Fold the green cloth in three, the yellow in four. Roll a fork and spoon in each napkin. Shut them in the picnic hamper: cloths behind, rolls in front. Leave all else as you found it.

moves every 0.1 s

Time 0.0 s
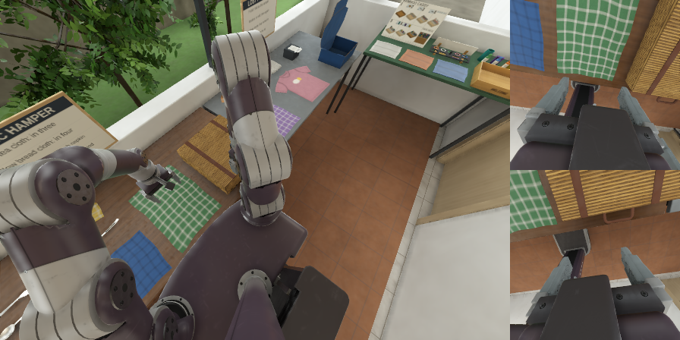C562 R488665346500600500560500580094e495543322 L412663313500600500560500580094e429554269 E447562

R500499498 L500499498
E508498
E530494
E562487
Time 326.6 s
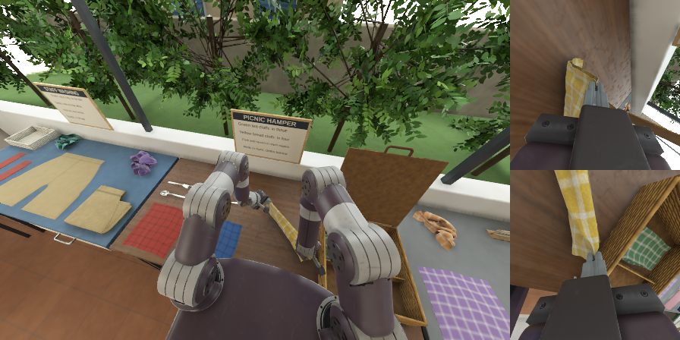C548 R562708312529594519579465551003e543586315 L519709377557573538561432540003e483598342 E515548

R486514490 L486514490501500499500
R486514490 L487514491501500498500
R486514490 L487515490501500498500
R487514490 L486514490
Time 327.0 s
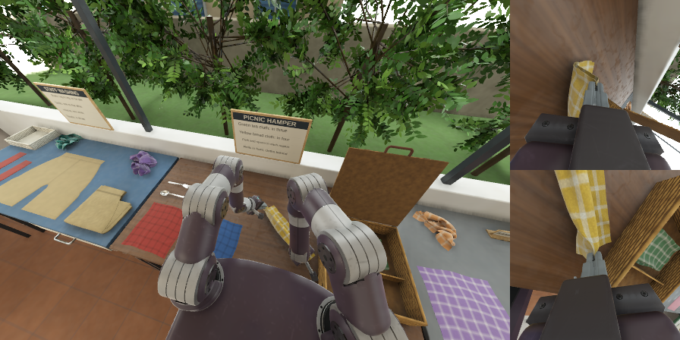C548 R556714308529594519579465551003e534593314 L513715374559571539560430539003e478604343 E515548

R487514491 L486514490501500499500
R486515490 L486514490
R486515489 L486515490
R485515489 L486515490
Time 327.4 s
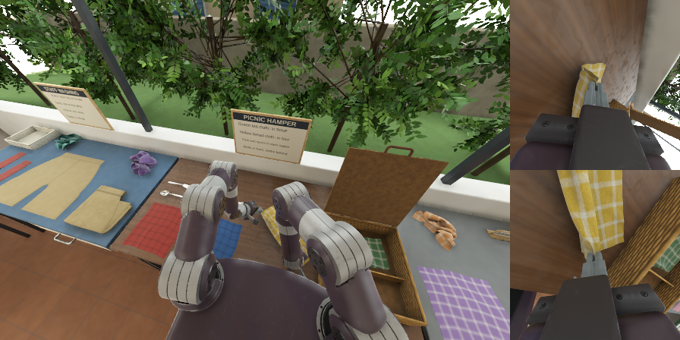C548 R550721304529594519579465551003e525601312 L507722370559570539559429538003e473611344 E515548

R486515490 L486516489
R486515490 L486515490
R487515490 L487514491
R488513491 L488513491
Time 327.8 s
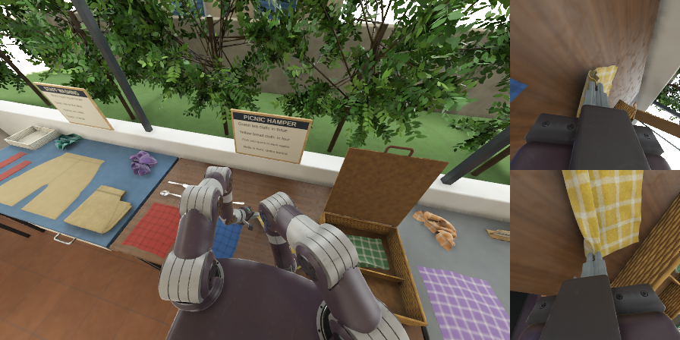C548 R544728300529594519579465551003e516608308 L502729366559570539559429538003e468617344 E515548

R490512492 L490512492
R492511493 L492510493
R493509494 L493509494
R495507495 L495507496
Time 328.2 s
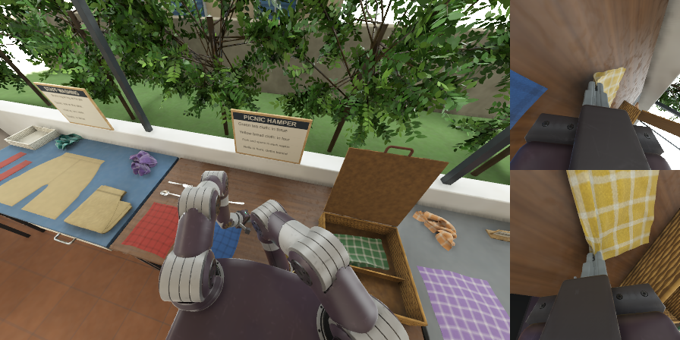C548 R541732298529594519579465551003e511613305 L498733364559571539559429538003e464622344 E515548

R497505497 L497505497
R499502498
L500499499
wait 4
L501499499
R501500499
hold
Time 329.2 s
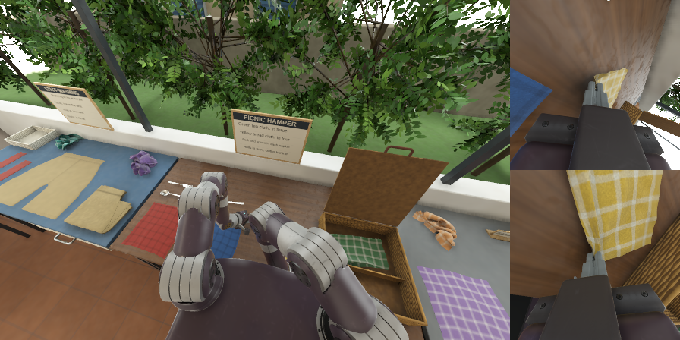C548 R540733298529594519579466551003e510614304 L497734363559571539559429538003e463624344 E515548

hold
hold
R501504499 L501501499
R501508498501500500506 L501504499500500500506
R501507498
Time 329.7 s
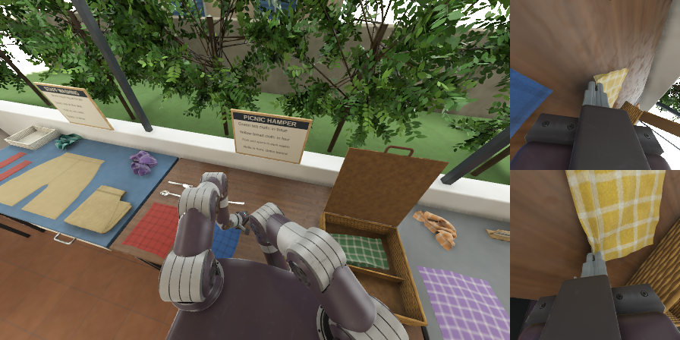C548 R540735298529594519579465551007e510616304 L498735363559571539559429539007e463625344 E515548

R500503499500500501509 L500501499500500500509
R498500498499500502500 L499499498
R497500497498500502500 L498499497
R494500495497500505500 L495498495
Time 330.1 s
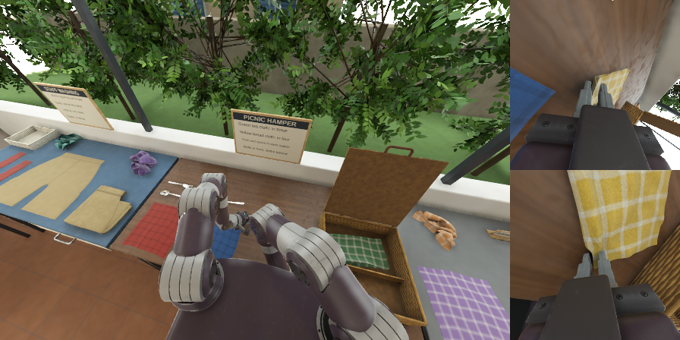C548 R539736297527595518579467552016e510617304 L497736363559571539559429539016e463625344 E515548

R491499493496500507504 L492498494500500500504
R492497493495500508500 L491496493499500501500
R494493496495500507503 L492492493499500503503
R499484498496500506500 L494485495498500505500
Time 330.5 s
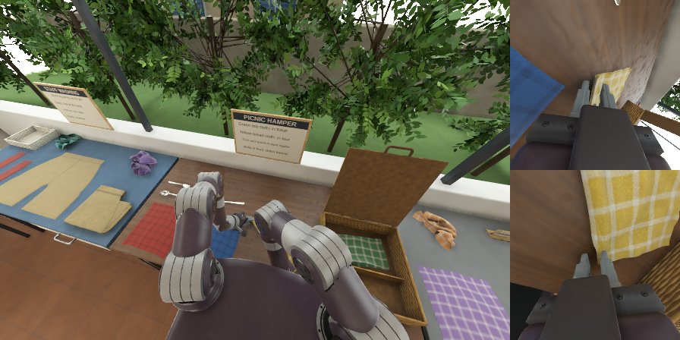C548 R536735295517598512582479553023e514613305 L494734360558572538560431539023e460623343 E515548

R502475500497500505504 L495478496496500506504
R504473501498499504500 L496477495496501507500
R505477502498496503504 L497480494498504509504
R506483504497491502500 L500485494500507511500
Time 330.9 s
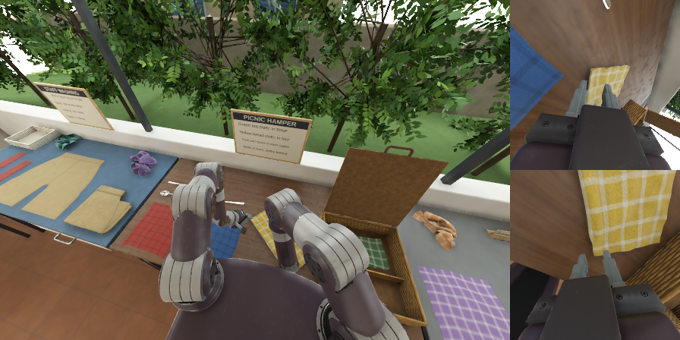C548 R537725296511599509582486556031e521602308 L491726359551579534568439541031e462610344 E515548

R508487507497487502504 L502488494502511513504
R510490510498486502500 L505490493503512514500
R511491513498486502504 L507490491503513514504
R513491514497485501500 L509491490503513514500
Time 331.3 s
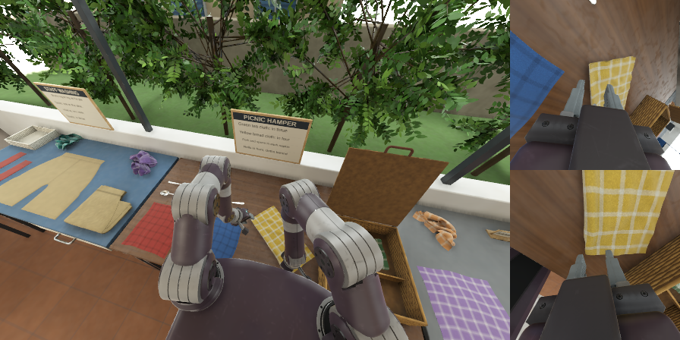C548 R541720300506600507569491571039e531596312 L493721356540587529584453526039e470601342 E515548

R513492516497485501504 L510492491503513514504
R512493518498486502500 L511493491504512514500
R512494520498486502504 L512493491504512513504
R512495520498485502500 L512495490503512513500
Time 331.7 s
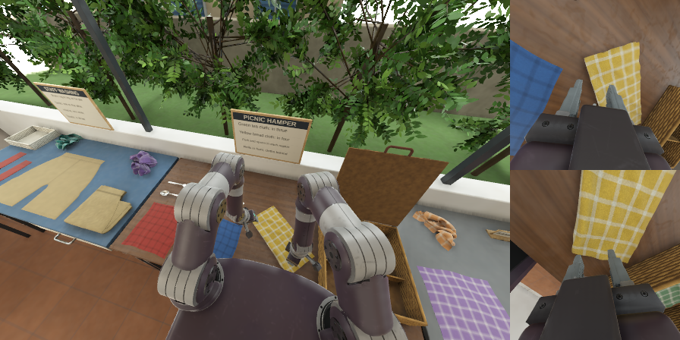C548 R546717308503600504552495585047e543592316 L497718353527592528595470508047e481595337 E515548

R510496520498485502504 L511496490503512514504
R508497520498485501500 L511498489502513513500
R507498520498485501504 L511498489501514511504
R505499522499484500500 L510499487499516508500
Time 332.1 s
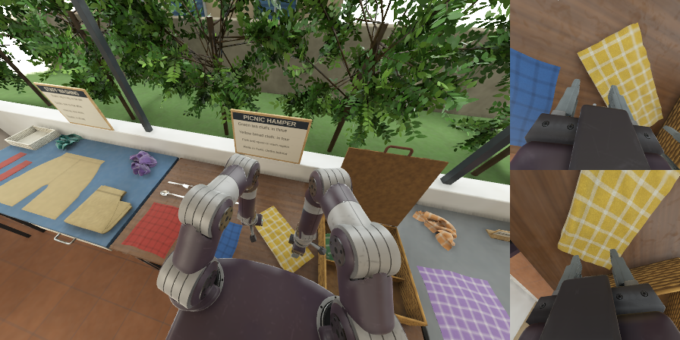C548 R550716317500600501532499595055e549590317 L501718349515595526599488488055e492593331 E515548

R505500523500483500504 L510500486497517506504
R504501524500482500500 L510501484496517506500
R504501526501482500504 L511502483496517506503
R504502527501482499500 L511502483496518505500
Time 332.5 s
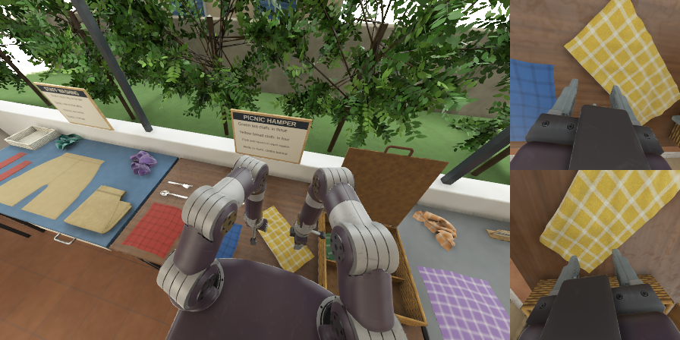C548 R552717327500600500507500600063e552591319 L506718342512598518593496465062e498592328 E515548

R503502526500482500503 L511502483496518505504
R501502525500482500500 L511503483496518505500
R500503524501482501504 L512504485496517505504
R499503521501481500500 L513504487496517505500
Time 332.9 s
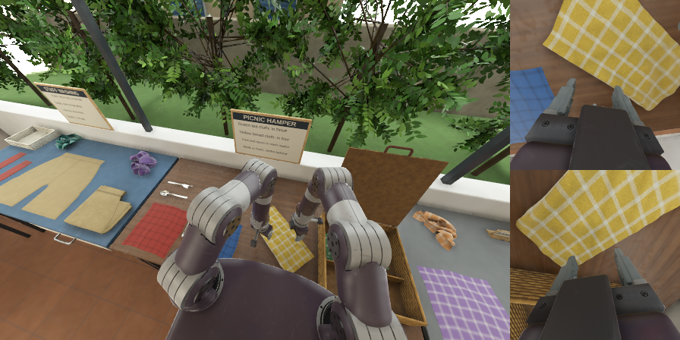C548 R553718338500600500480500598070e553594321 L511720336508599510581499442070e503593325 E515548

R498504518501482500500 L513504489496517505500
R494506516501483500500 L514506492496517505500
R491509513500484500506 L514509494496516504506
R488512512500485500500 L514512495497514503500
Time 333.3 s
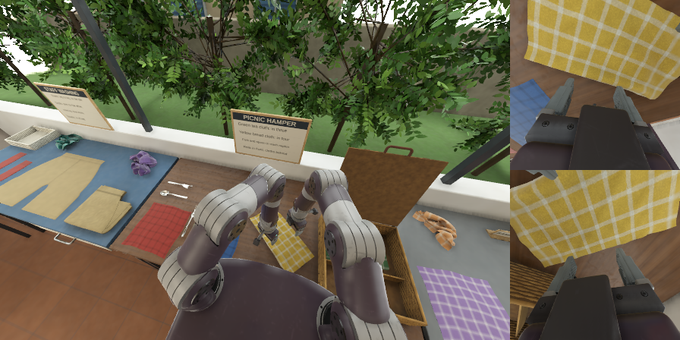C548 R551721346500600500456500590076e551598323 L516723333502600503565500424076e509596323 E515548

R487512510501487500500 L512512497498513503500
R491508505501493500500 L507507498499508502500
R496502501
R499499499500500500500 L500500498
